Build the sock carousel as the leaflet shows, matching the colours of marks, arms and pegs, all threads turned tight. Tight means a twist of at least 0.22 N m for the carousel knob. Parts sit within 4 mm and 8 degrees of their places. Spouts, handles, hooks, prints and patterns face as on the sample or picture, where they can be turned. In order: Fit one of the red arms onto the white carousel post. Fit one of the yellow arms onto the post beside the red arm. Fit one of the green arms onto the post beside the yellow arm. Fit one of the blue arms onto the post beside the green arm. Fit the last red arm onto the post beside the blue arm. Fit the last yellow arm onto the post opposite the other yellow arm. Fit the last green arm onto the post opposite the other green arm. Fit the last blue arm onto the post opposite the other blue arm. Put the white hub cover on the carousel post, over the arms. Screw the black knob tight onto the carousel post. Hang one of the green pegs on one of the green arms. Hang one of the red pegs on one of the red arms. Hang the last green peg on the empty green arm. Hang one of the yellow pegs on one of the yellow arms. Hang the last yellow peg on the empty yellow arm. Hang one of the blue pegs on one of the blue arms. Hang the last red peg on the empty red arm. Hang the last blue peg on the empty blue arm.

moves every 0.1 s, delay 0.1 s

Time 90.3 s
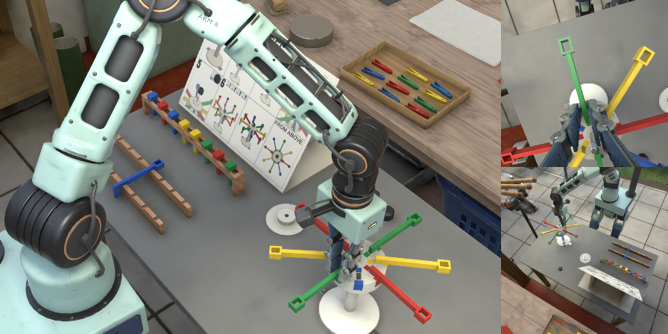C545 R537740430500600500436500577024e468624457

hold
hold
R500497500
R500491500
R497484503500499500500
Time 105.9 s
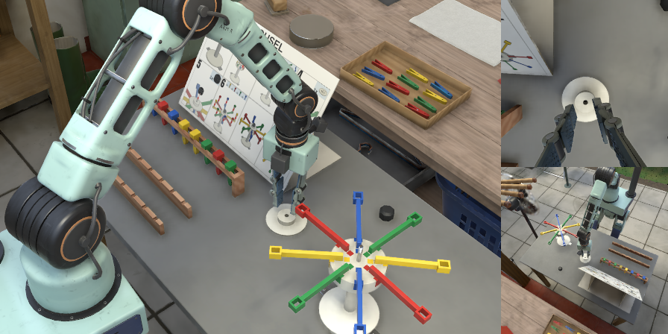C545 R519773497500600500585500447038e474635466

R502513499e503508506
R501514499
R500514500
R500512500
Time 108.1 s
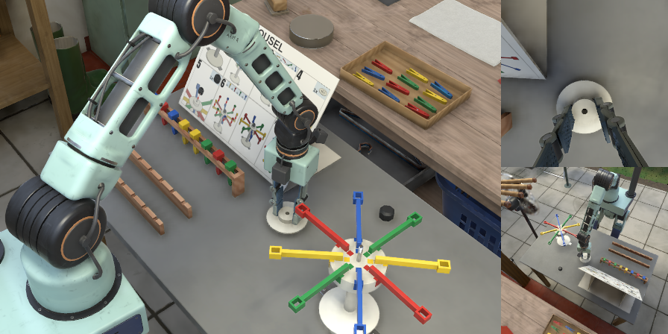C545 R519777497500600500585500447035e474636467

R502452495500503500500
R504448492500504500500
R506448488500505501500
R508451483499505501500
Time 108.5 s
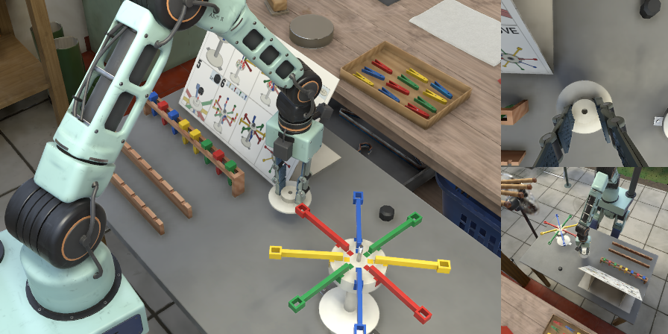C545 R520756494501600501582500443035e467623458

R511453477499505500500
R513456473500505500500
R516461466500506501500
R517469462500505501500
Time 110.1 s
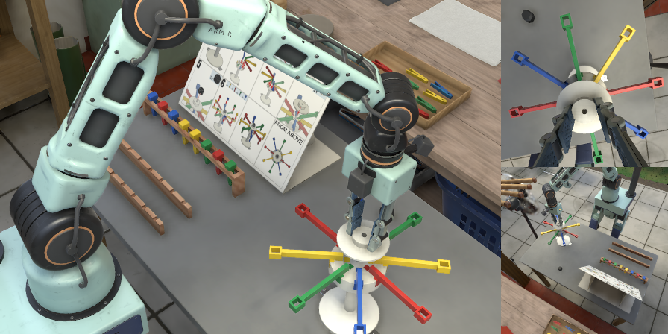C545 R548727438500600500567500426035e471615434

R499500500500501500500
hold
R500500500
hold
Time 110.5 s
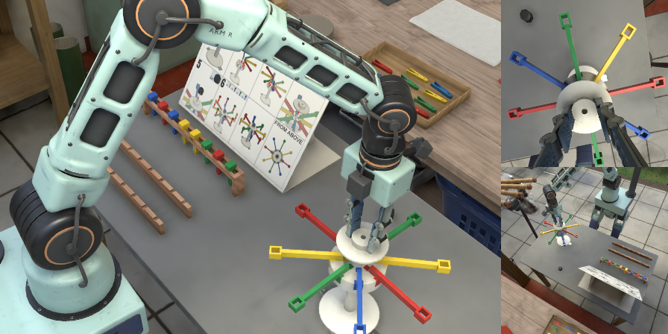C545 R547727438500600500567500425035e471614434

R500502500
R500504500
R500507500
R500509500
R500511500
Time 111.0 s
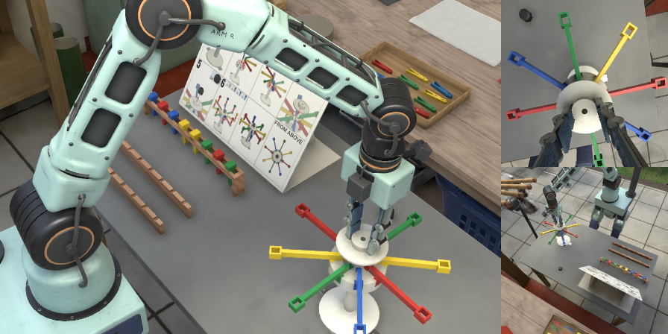C545 R547730438500600500567500425035e472615435

R500510500
R500508500
R500506500
hold
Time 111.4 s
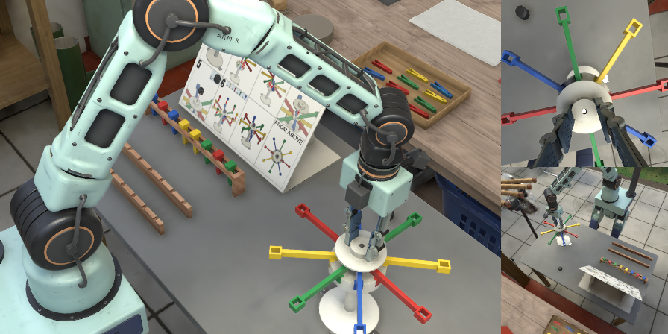C545 R547734438500600500567500426035e474616435

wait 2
R500501500
R500501501
R499501501
R499502501
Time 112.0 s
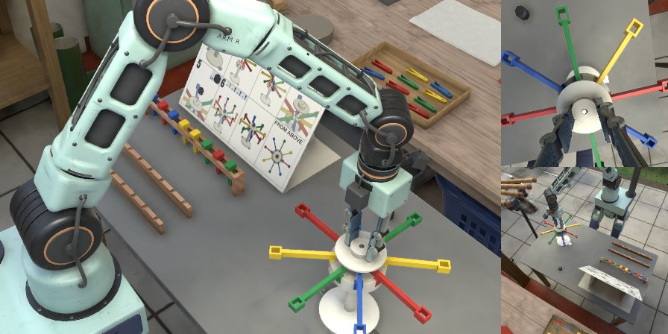C545 R547734438500600500567500425035e474616435

R500503500
R500504499
R500504500
R500505500
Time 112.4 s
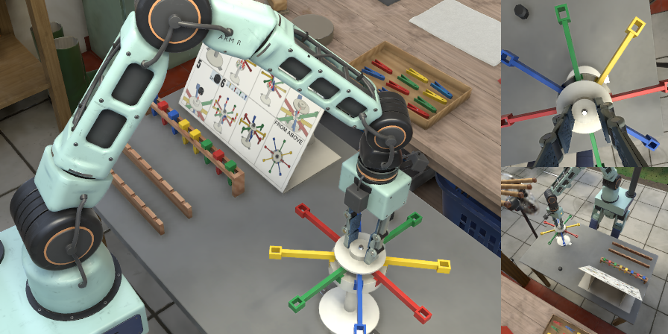C545 R547735438500600500567500425035e474617435

R500505500
hold
hold
hold
R500501500500500500516
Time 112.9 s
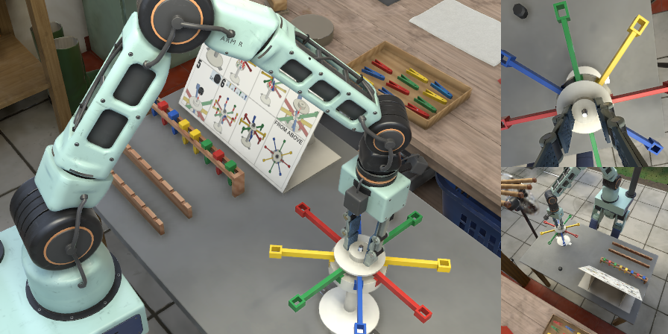C545 R547736438500600500567500425035e475617436

hold
hold
hold
R500499499
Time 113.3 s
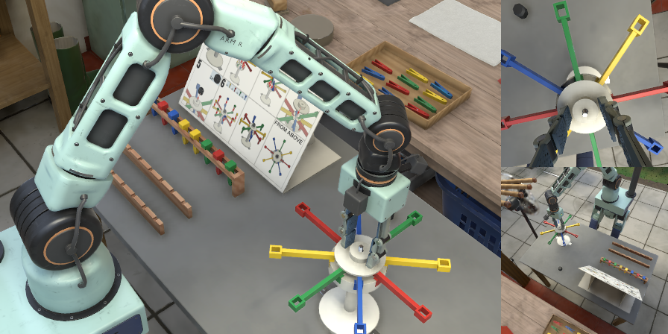C545 R547736438500600500567500425051e475617436

R500494499
R500488500
R502481504
R504478509500499500500
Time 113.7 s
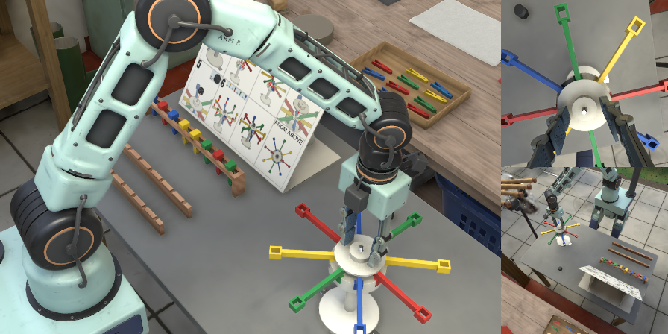C545 R547733438500600500567500425051e473616435

R509484521500495500500
R514493534500490500500
R519502544500482500500
R520507548500475500500
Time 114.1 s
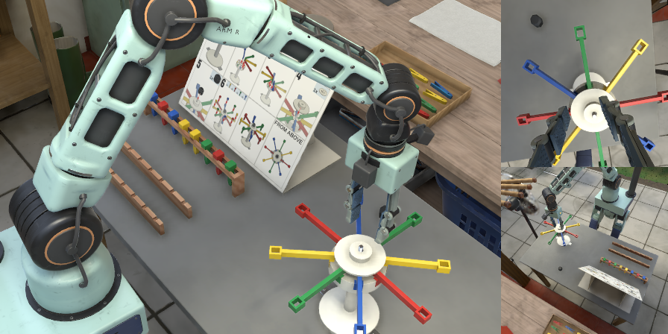C545 R552727449500600500575500433051e475619439

R520510548500471500500
R520511548501470500500e520524519
R520514547501471500500
R520518546501471499500
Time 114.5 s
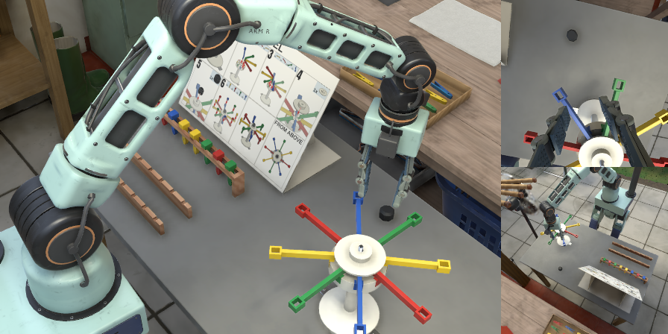C545 R561731470499600500596501471051e485630447

R519523544501470499500
R518527541501471500500
R516534537501471500500
R514540533501470499500
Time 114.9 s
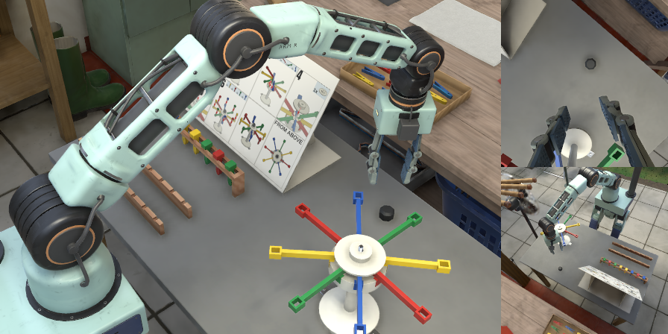C545 R568742489499600500599501516051e495647454

R511545526501471499500
R508548519501473499500
R505547510501480499500
R503542505501488499500
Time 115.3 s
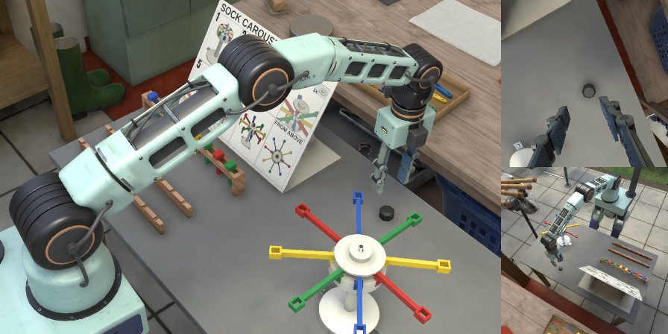C545 R572762500499600500584501555051e502665458

R502531502501494499500
R501518500
R500508500
hold
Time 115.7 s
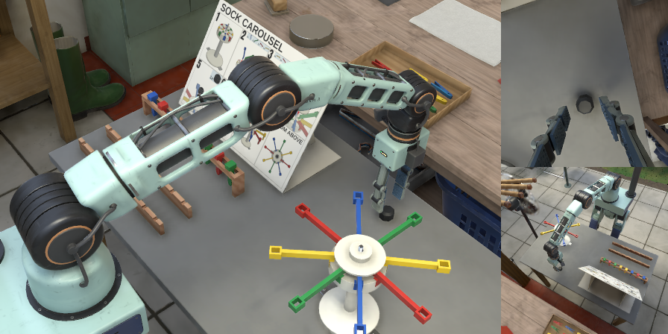C545 R573774501500600500579500562051e503671459

hold
hold
R501505499
R502510498
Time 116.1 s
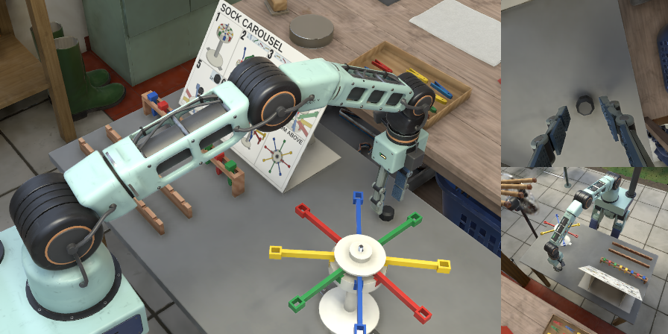C545 R573775501500600500579500561051e503671459

R502514498
R502514500
R501512500
R500509500
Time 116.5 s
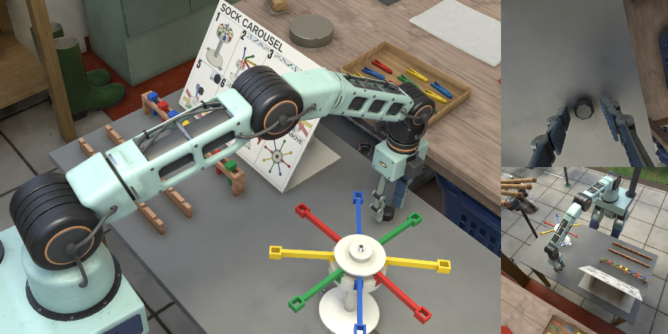C545 R574780500500600500579500561051e505676459

R499505500
hold
R500500500
hold
R500500500500500500460
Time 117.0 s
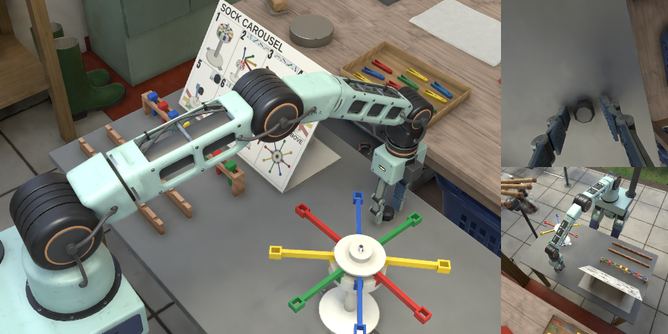C545 R574782500500600500579500561051e505676459

R500500500500500500460
R500500500500500500460
R500500500500500500462
hold
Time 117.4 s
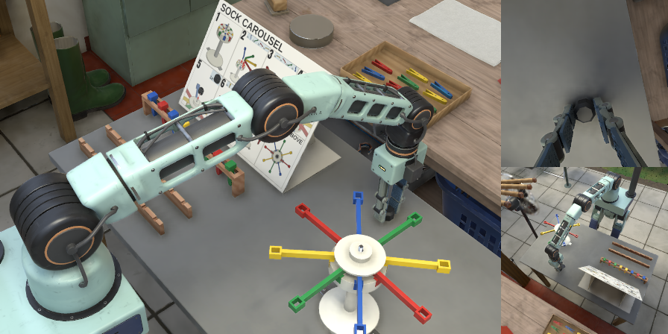C545 R574782500500600500579500561031e505676459

hold
hold
hold
R500495500
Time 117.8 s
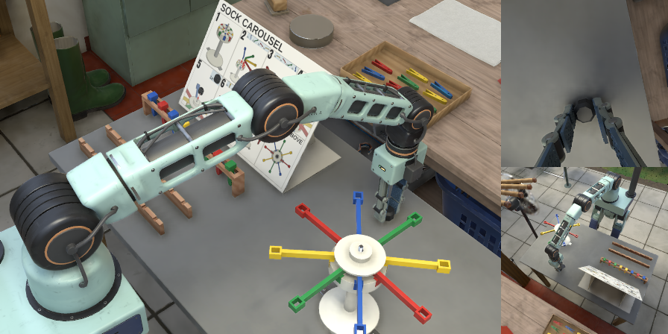C545 R574782500500600500579500561030e505676459

R500487500
R499475497
R497465494500498500500
R494458487500495501500
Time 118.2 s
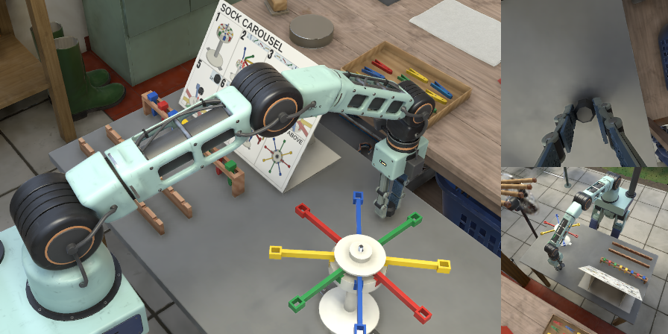C545 R574774499501600501579499562030e503667457

R492455481500493501500
R489457474499492501500e487455485
R487461469499491501500e484456483
R485465466500491501500
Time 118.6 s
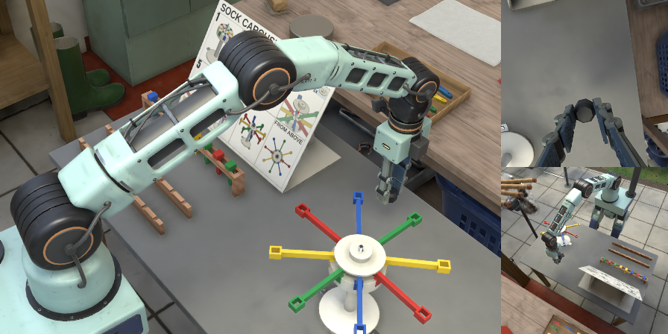C545 R569755490500600500571499570030e498647450

R484468464500492501500
R483471461499491501500
R483474460499491501500
R482475458500491501500
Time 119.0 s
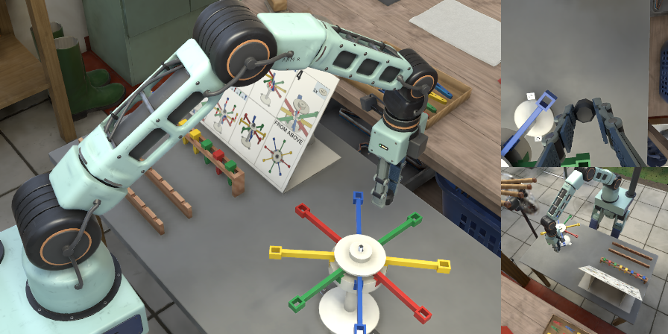C545 R562742474500600500561500579030e490630439

R482476459500491501500
R482477458500491501500
R482478458499491501500
R482479459499492501500
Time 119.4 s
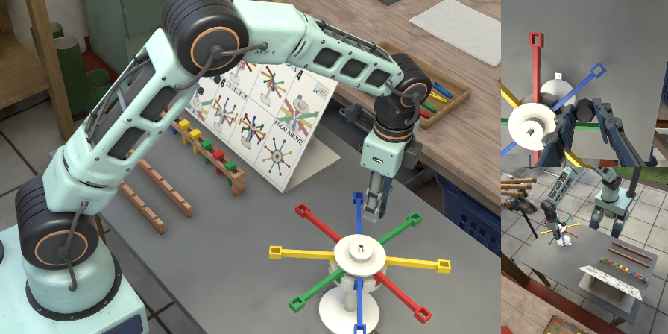C545 R554731455500600501550499587030e480619427

R483481462500494501500
R486489469500497500500
R491498479
R495506489499499501500
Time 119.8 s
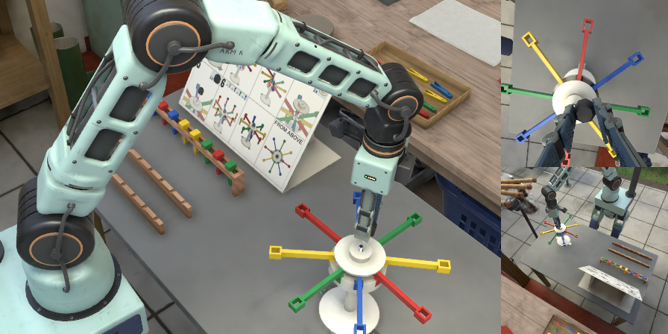C545 R548725440501600501543499590030e472613421

R499510496
R500507499
R500502500
hold
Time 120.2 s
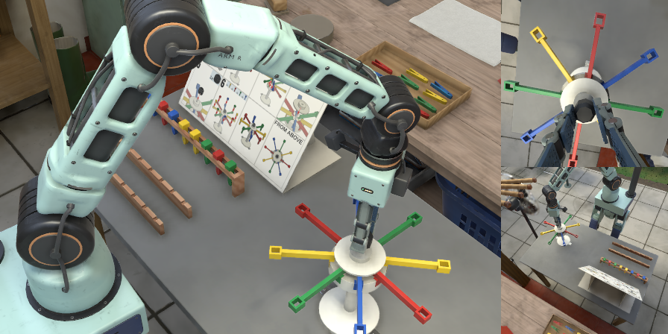C545 R547728438499600500542500591030e474613421

hold
R500501501
R500503500
R500505500
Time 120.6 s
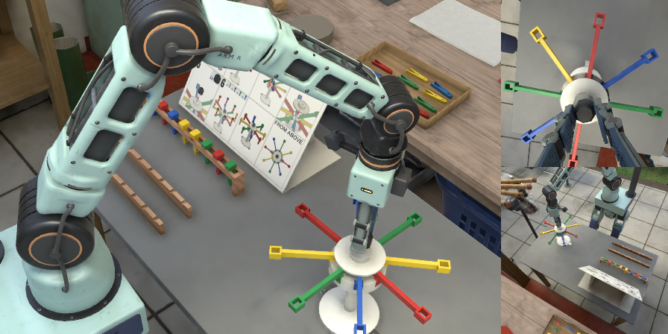C545 R547728438500600500542500591030e474614421

R500506500
R500506500
R500507500
R500507500
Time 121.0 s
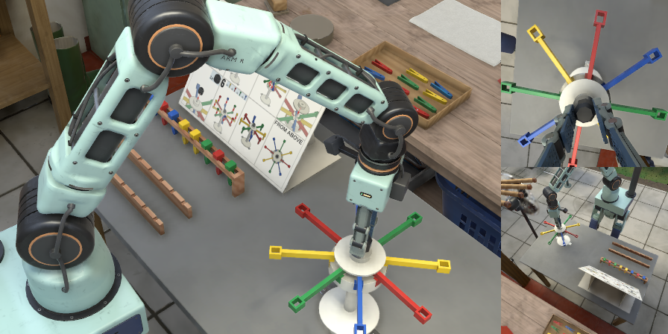C545 R547731438499600500542500591030e475614421

R500505500
hold
hold
R501503500500522500500
R501503500500544499500
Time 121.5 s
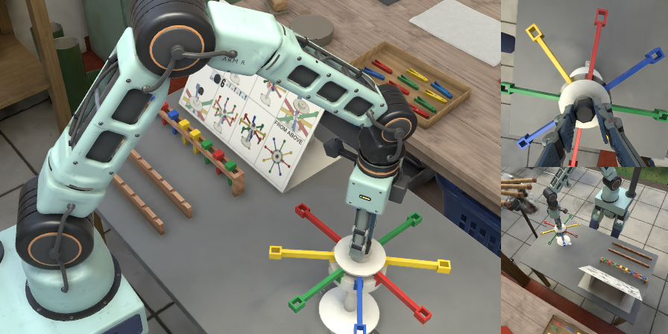C545 R547732438499600500546500589030e475615422

R501503500499551499500e497501514
R501503500499553500500
R501503500499552500500
R501503500499553500500
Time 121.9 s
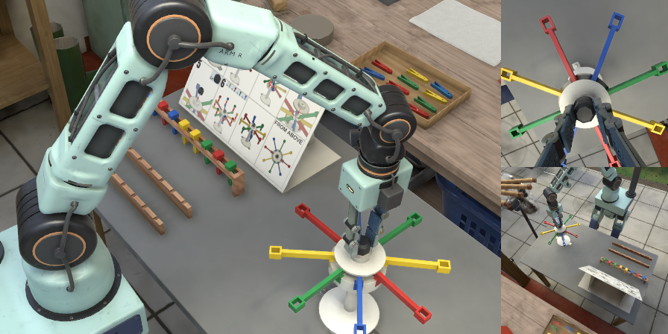C545 R547732438500600501595500532030e474615427

R501503500499552500500
R501503499499552500500
R501503499499553500500
R501503499498552500500
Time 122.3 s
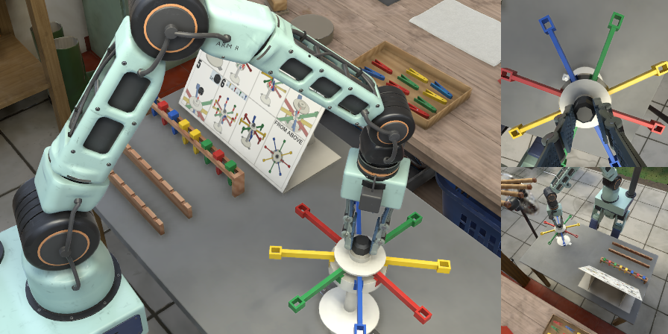C545 R547732438500600501590500455030e473615431

R501503499498552501500e500504518
R501503499499553501500
R501503499499553501500
R501503499499553501500
